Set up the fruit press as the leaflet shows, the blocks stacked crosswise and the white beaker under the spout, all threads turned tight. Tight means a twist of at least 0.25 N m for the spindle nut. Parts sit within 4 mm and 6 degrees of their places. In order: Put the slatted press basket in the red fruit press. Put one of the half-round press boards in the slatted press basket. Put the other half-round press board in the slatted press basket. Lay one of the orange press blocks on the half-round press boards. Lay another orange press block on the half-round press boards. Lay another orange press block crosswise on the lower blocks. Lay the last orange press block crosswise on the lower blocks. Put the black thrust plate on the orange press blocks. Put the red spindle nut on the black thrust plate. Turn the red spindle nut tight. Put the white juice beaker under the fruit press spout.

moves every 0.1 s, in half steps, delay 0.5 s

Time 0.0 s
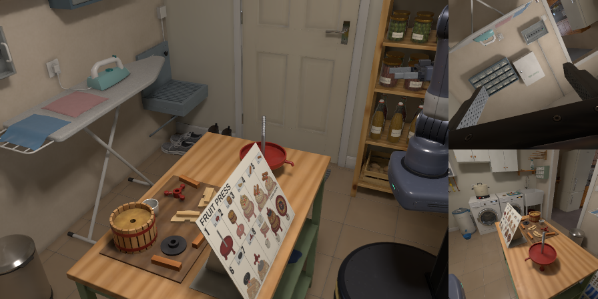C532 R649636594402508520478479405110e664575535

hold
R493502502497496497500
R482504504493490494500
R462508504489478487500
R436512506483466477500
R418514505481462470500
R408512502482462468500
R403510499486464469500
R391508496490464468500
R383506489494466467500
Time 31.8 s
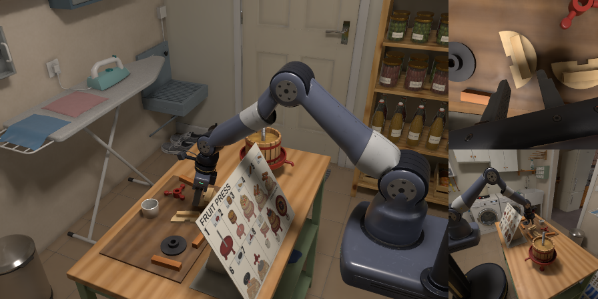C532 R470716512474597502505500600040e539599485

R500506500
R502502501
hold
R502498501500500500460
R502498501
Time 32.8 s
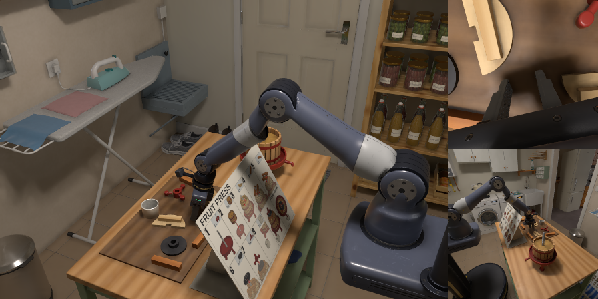C532 R467728512474597502505499600027e534609487

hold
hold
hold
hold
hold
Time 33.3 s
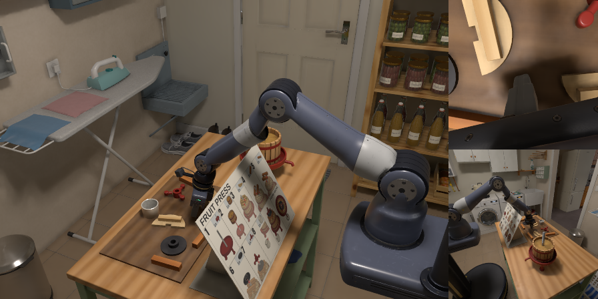C532 R468728512474597502505499600000e534609487

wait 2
R497488497499502502540
R489474493499504504500
R479454486500506506495
R470438482500508506529
R466430479500508508500
R466432479500508508500
R475446485500506506500
R484466490501504504500
R493484496
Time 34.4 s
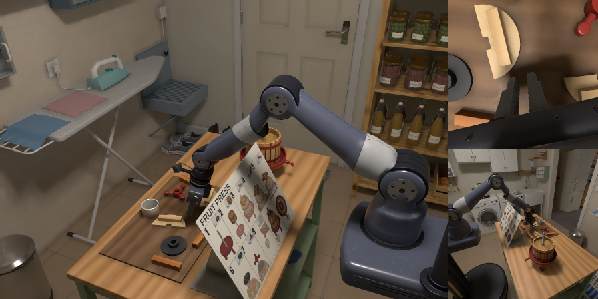C532 R463720509471596503510500600011e536604483

hold
hold
hold
R499516502
R495536503500498500500
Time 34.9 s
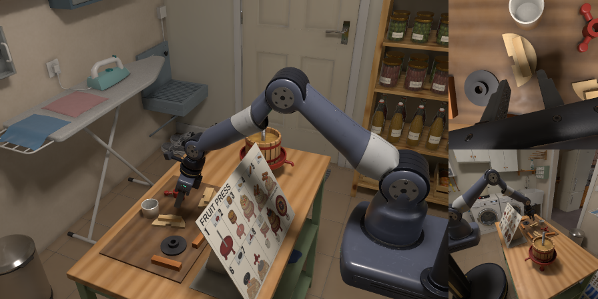C532 R457708506466594505515500599040e537599479

R489556503
R487564503
R487564503
R489552503500500500500
R493536502
R498518499
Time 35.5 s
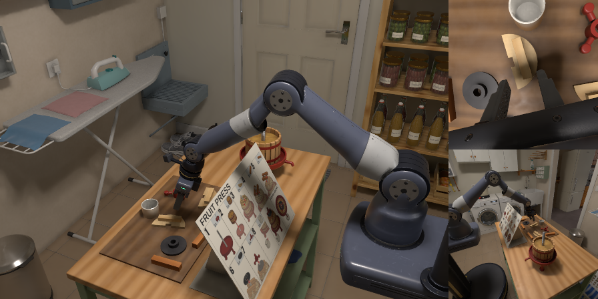C532 R455713506466594505514500599040e534604480

R500506500
hold
hold
R502498501500500500460
hold
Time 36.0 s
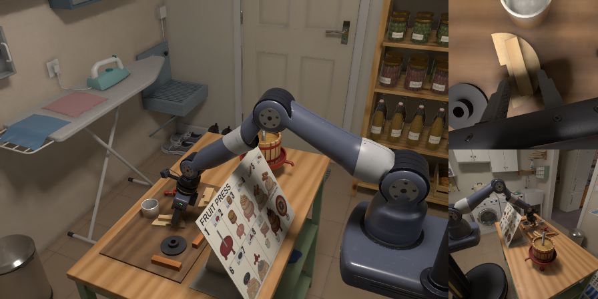C532 R452728507467594505514500599040e530615482

hold
hold
hold
hold
hold
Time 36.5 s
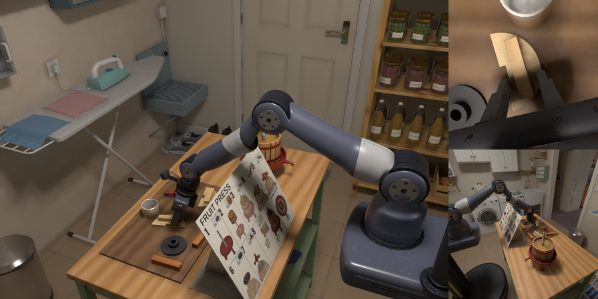C532 R452728507467594505514500599033e530615482

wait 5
R502490501
R502480501
R504464501
R509450506
R517430521500504500500
R526418534500512500500
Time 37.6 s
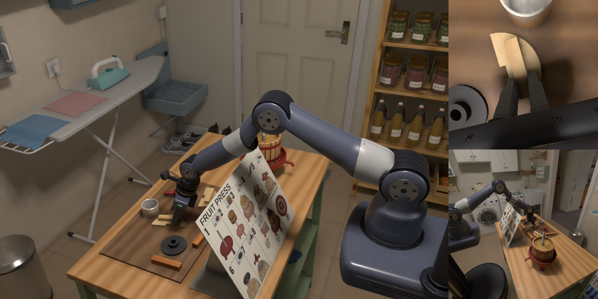C532 R452728507467594505514500599017e530615482

R541408548498528499500
R552406560498544499500
R563408565500558500500
R573414561500568500500
R582420557500572500500
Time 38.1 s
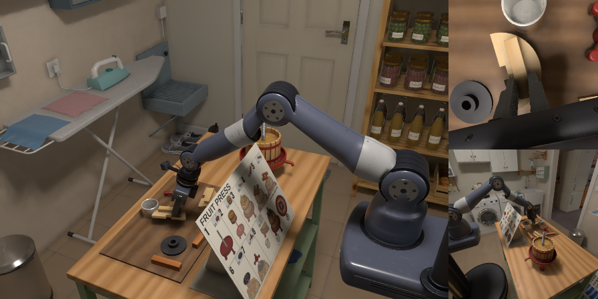C532 R454715510467594506516500599017e535604482

R590424557500574500500
R599432554500576500500
R607440549501576498500
R612448547501576498500
R616456546500576500500
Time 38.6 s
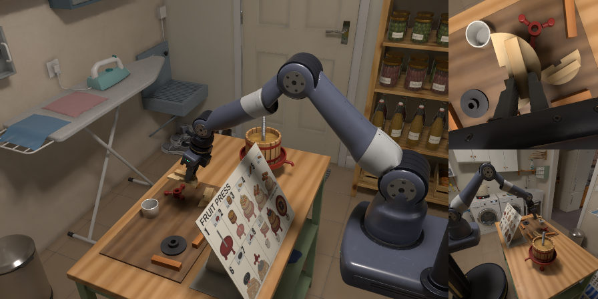C532 R470691525473594520561501579017e550586482

R619466542500576500500
R623476543501574498500
R622486545501566498500
R619498549501554498500
R612510561500538500500
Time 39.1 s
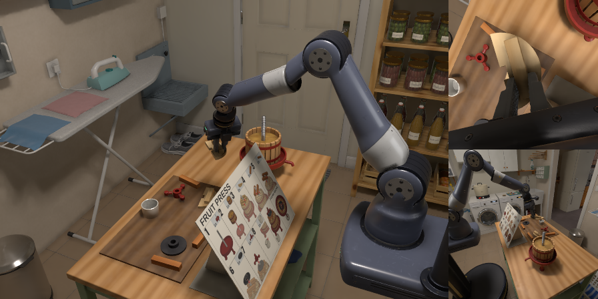C532 R497675539492594533598501522017e564574481

R599522572500522500500
R575534582
R546542583501502498500
R517544575
R495540559
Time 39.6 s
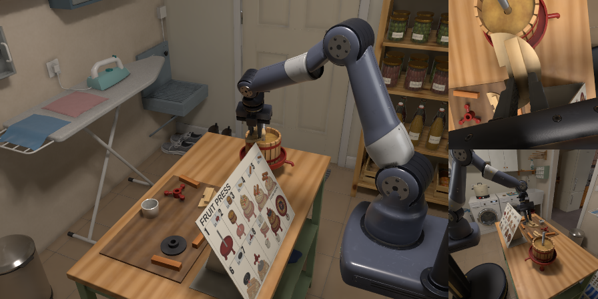C532 R529671551512594532593500464017e575570485

R485528533
R486518515
hold
R498502499
hold
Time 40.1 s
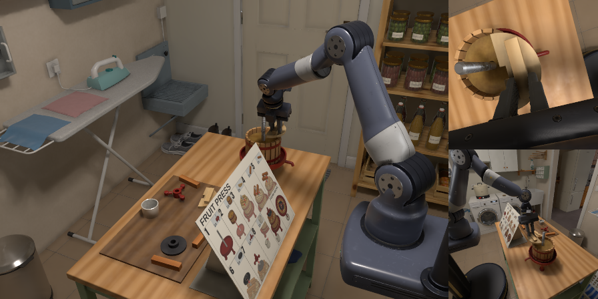C532 R543681572515594531590500457017e575578499

hold
hold
hold
R501498498
hold
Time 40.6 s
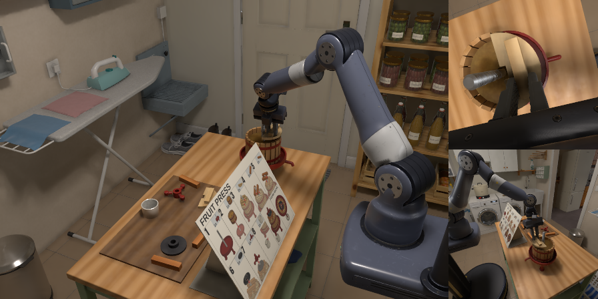C532 R540685575515594531591500458017e573581501

R501498498
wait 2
R496502501
R490506506
R490512508
R490516508
R493520504502500501500
R498522501
R502522499
R502520499
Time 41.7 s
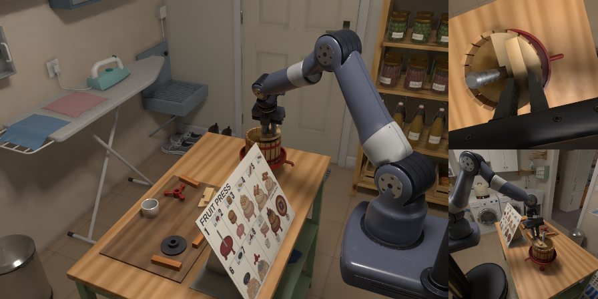C532 R538686576515594531591500458017e571583503

R501518498
R501512498
R502506499
hold
hold
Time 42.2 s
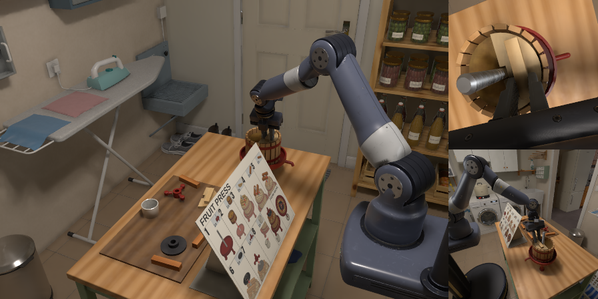C532 R537692577515594532591500458017e569586505

R502504499500500500510
R502504499500500500508
hold
hold
hold
R502500499
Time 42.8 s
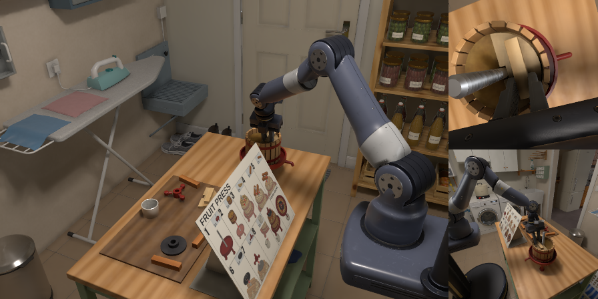C532 R537694577515594532591500458017e569587505

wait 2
R501494496
R500484494
R495468486
R491458481498500501500
R474464472493498502500
R455478465488496505500
R429504454479492509500
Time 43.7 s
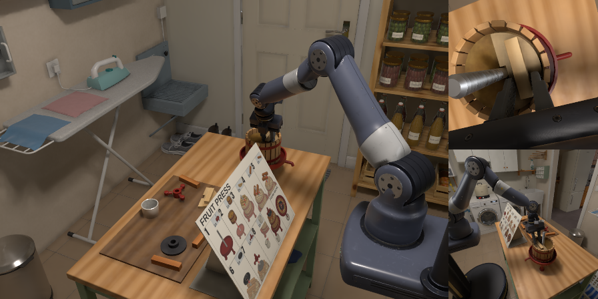C532 R537693577515594532591500458025e569586505

R409526446472490511515
R397542443468488512500
R391550442465486513500
R389556441463486513500
R391556444463486513500
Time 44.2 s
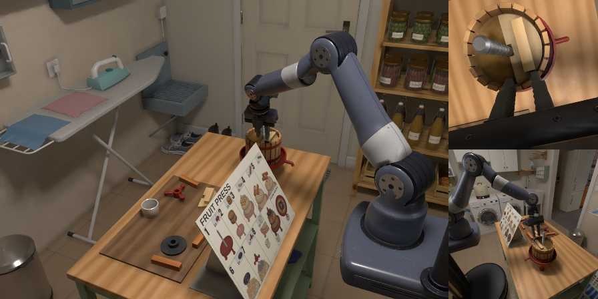C532 R527687568510597523592500461025e567584501

R400552448466488512500
R414544456470490511500
R438532467479492509500
R462520479486494505500
R484508491493498502500
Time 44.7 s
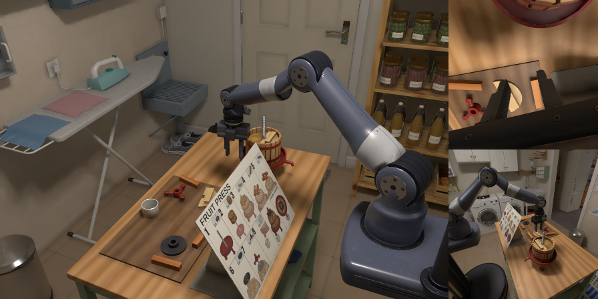C532 R498700553499600492596499472040e553602506

hold
R502498501
hold
R501502498
R499516496
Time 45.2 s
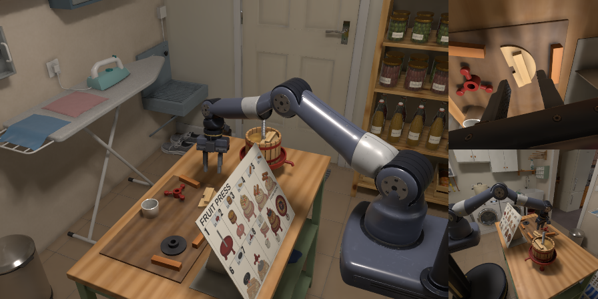C532 R483708546495597475598499478040e545619509

R496536491
R495556486
R494566484
R495564486
R499554489
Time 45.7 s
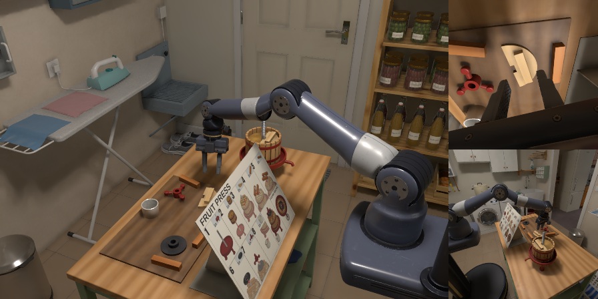C532 R483709546494597475597500478040e544619509

R500536492
R500520494
R501508498
hold
hold
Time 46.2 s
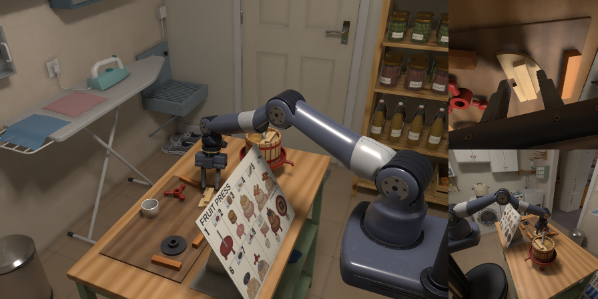C532 R481725542495597474597499478040e541628509

R501498498502498501460
hold
R502498499500500500500
R502498501
hold
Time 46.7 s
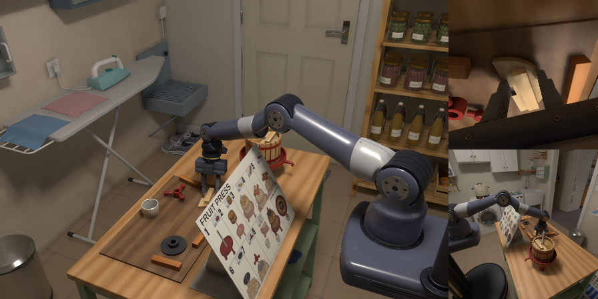C532 R481728542495597475597500478040e541630509

hold
hold
hold
hold
hold
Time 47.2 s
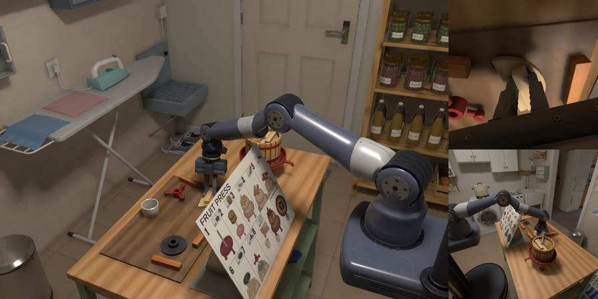C532 R481728542495597475598500478017e541630509

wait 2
R502490499
R502480499
R502466501500498500500
R504456501500492500500
R509446505500478500500
R516442509500464500500
R521442514500448500500
R524444517500436500500
R526446519500430500500
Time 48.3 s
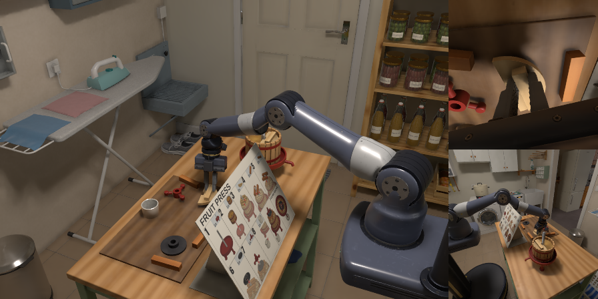C532 R481722542495597475598500481017e542626509

R527446522500428500500
R528446526500428500500
R526448528500428500500
R525450531500426500500
R524452533501426498500
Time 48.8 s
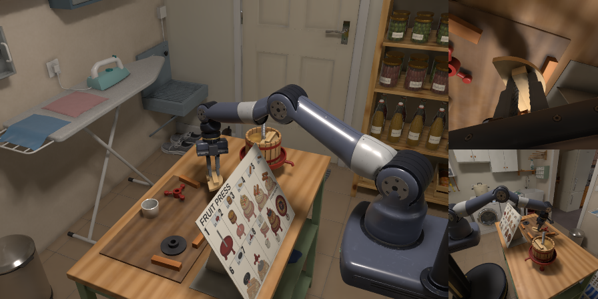C532 R486707546507597476595500530017e543622508

R523454537502428499500
R520454541502428501500
R522456543500426500500
R523462546500426500500
R524468550502426501500
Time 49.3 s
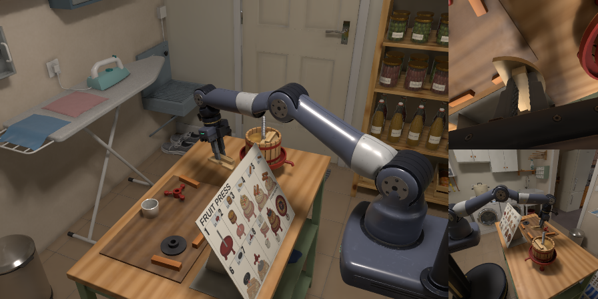C532 R493694554521597485554501584017e543621509

R524472550502428501500
R528478551501426498500
R532482552502426499500
R536490549502428501500
R542492544500430500500
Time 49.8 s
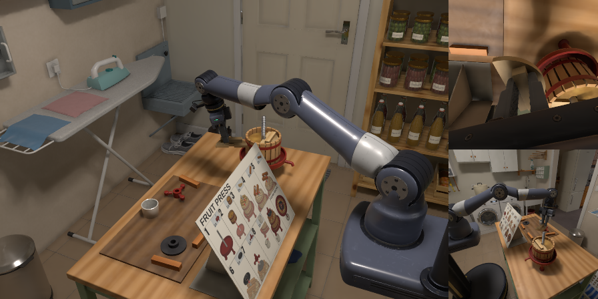C532 R498683567525597502489501599017e546616509

R550500538500436500500
R556506530502444501500
R559512520502460501500
R553516510500476500500
R537516500500490500500
